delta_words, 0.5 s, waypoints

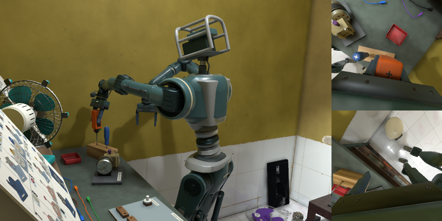R -104 404 1667, -1 100 0, 100 1 -7, 95. L -391 379 1606, -21 94 -28, -80 0 61, 42. Base. Camera 1440, 1 19 98, 100 -3 0

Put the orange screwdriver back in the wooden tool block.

R right 0 tipaway 0 L right 1 down 50 near 1 close 10 B500500500
